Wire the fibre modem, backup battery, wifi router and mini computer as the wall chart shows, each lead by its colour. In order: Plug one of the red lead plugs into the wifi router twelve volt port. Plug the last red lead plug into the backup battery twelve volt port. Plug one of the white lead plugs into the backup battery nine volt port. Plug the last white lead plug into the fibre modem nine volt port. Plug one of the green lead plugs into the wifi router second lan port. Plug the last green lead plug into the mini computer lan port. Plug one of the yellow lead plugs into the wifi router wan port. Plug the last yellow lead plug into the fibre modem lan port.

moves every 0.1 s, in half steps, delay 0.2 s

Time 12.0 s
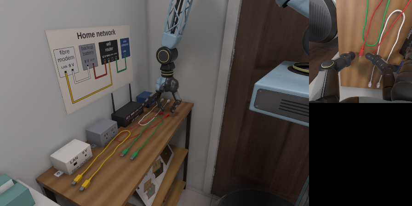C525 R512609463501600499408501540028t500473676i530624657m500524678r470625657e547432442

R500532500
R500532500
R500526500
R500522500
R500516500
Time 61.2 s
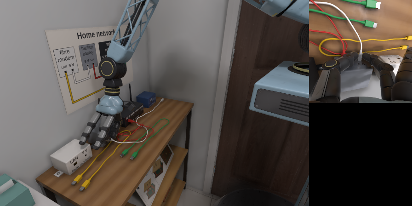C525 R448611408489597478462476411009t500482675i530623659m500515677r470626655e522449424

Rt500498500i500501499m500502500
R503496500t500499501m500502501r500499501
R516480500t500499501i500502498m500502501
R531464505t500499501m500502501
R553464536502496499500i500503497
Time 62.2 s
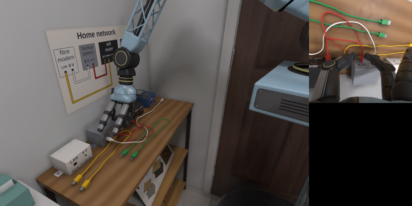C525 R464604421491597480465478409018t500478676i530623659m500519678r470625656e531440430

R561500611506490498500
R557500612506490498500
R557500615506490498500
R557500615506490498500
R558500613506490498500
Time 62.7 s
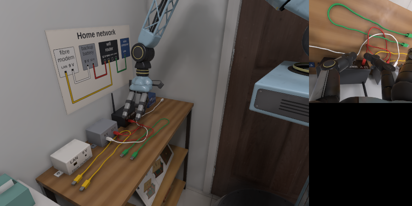C525 R480604448493598483472482406018t500478676i530625657m500519678r470625656e543437445

R556500613506490498500e533504541
R551502614506492498500
R545504617506492498500
R539508622506494498500
R531510621504494499500
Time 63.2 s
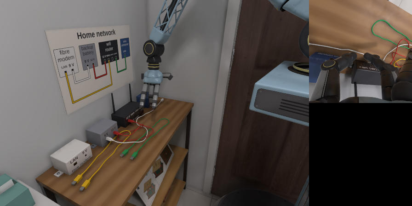C525 R494604477496599487480486403018t500478676i530625657m500519678r470625656e553438457

R522510608504496499500
R519510592
R513506570503498500500
R510506552
R505502527
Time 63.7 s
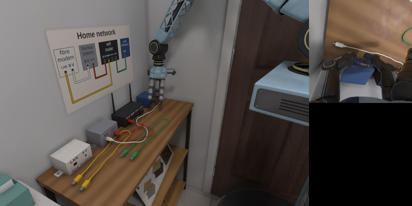C525 R501606504498599489484489402018t500478676i530625657m500519678r470625656e560445469

hold
hold
hold
hold
R497514503
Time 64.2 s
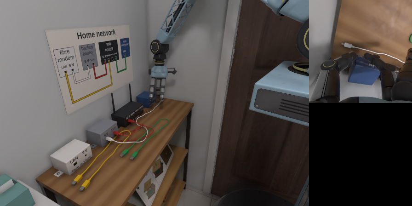C525 R502607508498599490484489402018t500478676i530625657m500519678r470625656e561447472

R494526505
R492536507
R494534505
R496530501e481522503
R502524499e486514499
R509512492500502500500e496502498
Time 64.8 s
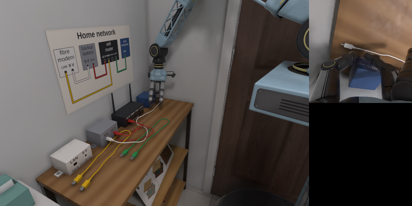C525 R501612510498599490484489402018t500478676i530625657m500519678r470625656e559452474

R522504486500504500500
R533500480500508500500
R540500473500510500500
R545498472500512500500
R546500471500510500500
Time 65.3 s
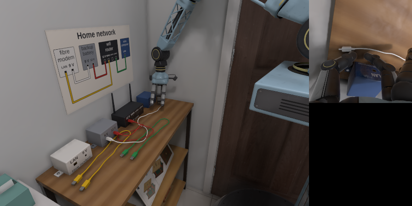C525 R505616507498599490482489402018t500478676i530625657m500519678r470625656e559452474

R545500472500510500500
R543500471500510500500
R545498472500510500500
R545498472499510498500
R543500471499512498500
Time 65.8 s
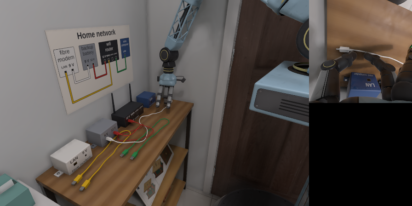C525 R516616500496599490473490404018t500478676i530625657m500519678r470625656e563446472

R540502473499510498500
R533500480500508500500
R524496488500506500500
R512484492500510500500
R504472499500518500500
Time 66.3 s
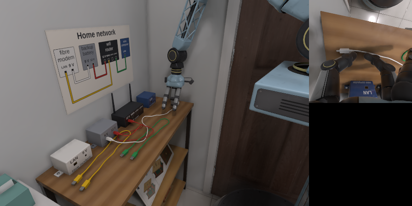C525 R526616493496599491464490407018t500478676i530625657m500519678r470625656e566442471

R505470506502542499500
R509476511503568497500
R510486512503584495500e466480455
R513490512503586495500e459486453
R515494511503586495500e456490456
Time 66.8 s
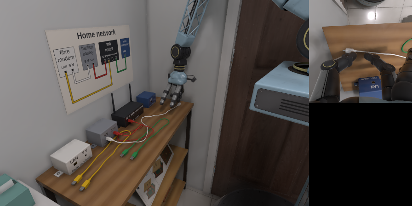C525 R528611493494600493439491421018t500478676i530625657m500519678r470625656e567436466

R516492510503586495500e459492459
R516492510502586493500
R516492510501584492500
R513494512499584493500
R509494513499582493500
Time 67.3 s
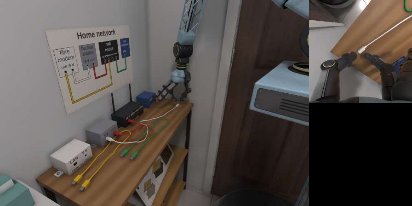C525 R532608496496600500401496485018t500478676i530625657m500519678r470625656e557433456

R505494512498570494500
R499496511499550496500
R501498507500526497500
R500500503
hold
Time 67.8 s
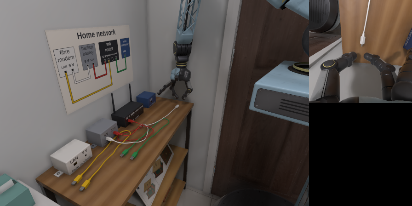C525 R534607499501600499412501547018t500478676i530625657m500519678r470625656e548435448

R500500500500500500500
hold
R496504493500496500500
R491508481500490500500
R485516468500486500500
R482520460500482500500
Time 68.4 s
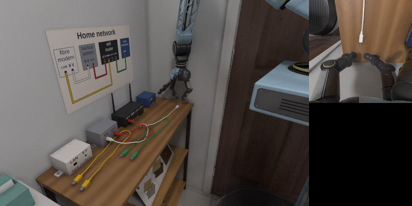C525 R534607499501600499413501550018t500478676i530625657m500519678r470625656e546436448

R480524459500480500500e484510490
R480526462500482500500
R486526472500488500500
R494526487500494500500
R499522496
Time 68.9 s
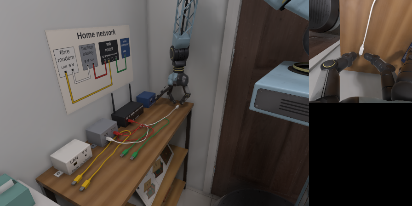C525 R529612491502600499407502537018t500478676i530625657m500519678r470625656e543438446

R500516500
R500508500
hold
Rm500501501
hold
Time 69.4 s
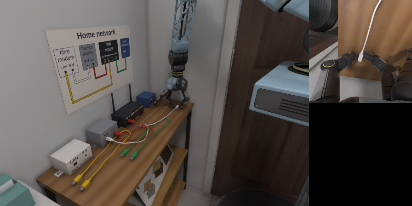C525 R528617489502600499406502534018t500478676i530625657m500519678r470625656e542441448

hold
Rt500503500m500498500
Rt500504500m500496500
hold
Rt500504500m500496500
Rt500504500m500496500
Rt500504500m500496500
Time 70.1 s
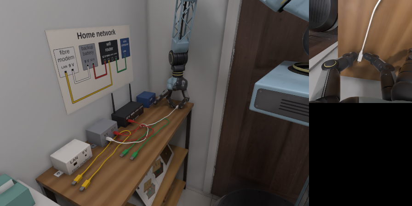C525 R528617489502600499406502534013t500480676i530625657m500517678r470625656e542441448

R500502500t500501500m500499500
Rt500503499i500497502m500495498r500497503
Rt500506497i500493506m500490496r500493506
Rt500507497i500493506m500489495r500493506
R500500500t500508497i500492506m500489496r500492506
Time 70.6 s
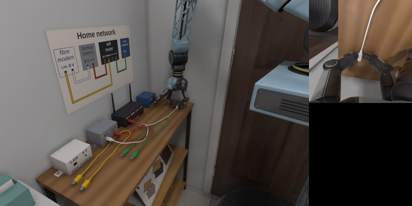C525 R528617489502600499406502534009t500482676i530624657m500515678r470625657e542441448

R498498501i500492506r500492506
R498494501i500492506r500492506
R500486500i500492505r500492505
R502478499i500492505r500492505
R500472500i500492505r500492505
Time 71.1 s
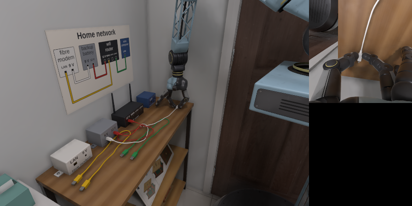C525 R528616489502600499406502534007t500483675i530613666m500514677r470613666e542440447

R501468502i500492505r500492505
R500470500i500492504r500492505
R500476500r500493504
hold
Ri500496501
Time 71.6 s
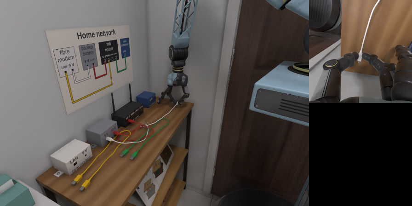C525 R528610489501600499406501534007t500483675i530601674m500514677r470601673e544435444

hold
hold
R498496489501484502500t500509497i500502499m500485494r500500499
R493494477502466506500t500518492i500506498m500473486r500503498
R481490463502444511500t500526487i500505499m500462477r500502498
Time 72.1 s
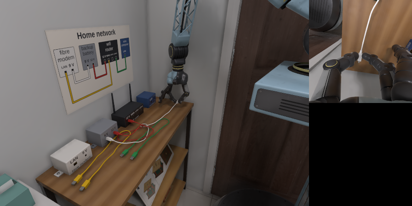C525 R528608489502600499406502534007t500483675i530594676m500514677r470597676e544435443

R473486457500430513500t500526486i500501500m500462477r500500499
R464486452499422514500t500526486i500497501r500498501
R458486449499420514500r500497502
R452488441496420514500i500497501e539492530
R448488431493422514500e529498525
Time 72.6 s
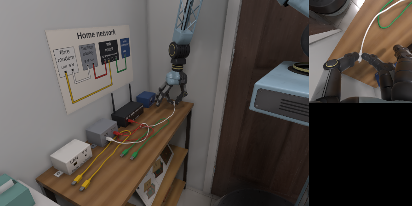C525 R522606479493600499402493480005t500484675i530597675m500512677r470597675e554429447

R439492418492430512500e513504518
R434494409492438509500e498508510
R430498404492446507500e483512502
R430500404492450507500e474516494
R432500403494460505500e466516485
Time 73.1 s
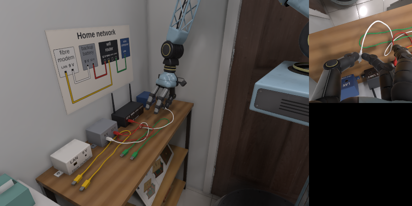C525 R507604459487598488433482428005t500484675i530595676m500512677r470595676e558429451

R432500403494468505500e461516476
R431500401495478504500e454512463
R432500403496486501500e451512452
R432500403e449510444
R432500403498496501500
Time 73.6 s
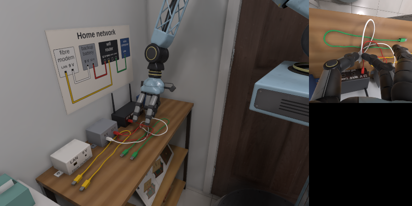C525 R489604435489597480458477412005t500484675i530595676m500512677r470595676e549432446

R432500400498496501500
R431498401498494501500
R432500403
R432502403500496500500
R432504403
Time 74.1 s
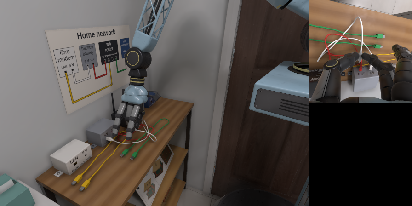C525 R472604411490597478462476411004t500484675i530595676m500512677r470595676e536435431

R432506403500498503500
R432510403e457526426
R433514407
R436516420
R442520442
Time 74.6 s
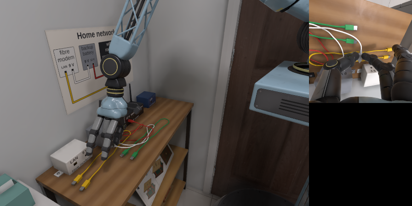C525 R454606388490597478463476410004t500484675i530595676m500512677r470595676e524441413

R452520475
R463520497
R481512509
R494504505
hold
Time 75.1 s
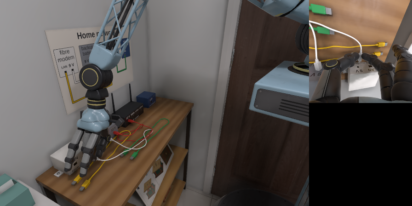C525 R441611378490597478463476410004t500484675i530595676m500512677r470595676e516449403

hold
hold
Ri500513493r500515492
Ri500516491r500516491
Ri500516491r500516490
Ri500515490r500515489
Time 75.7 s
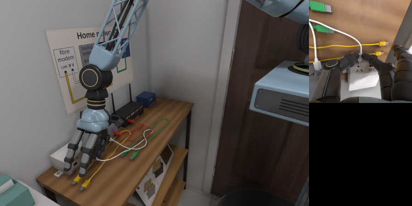C525 R441611379489597478463476410004t500484675i530597675m500512677r470598675e516450404

Ri500513490r500515489
Ri500512491
Ri500508494r500507494
Ri500505496
hold
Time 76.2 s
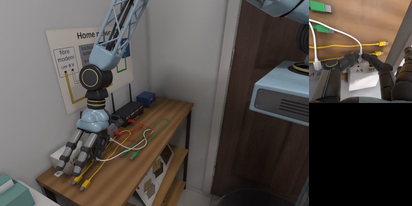C525 R441611379489597478463476410004t500484675i530621660m500512677r470623658e516450404

hold
R491500505500502500500
R481500509500504500500
R479502510500504500500
R485502507
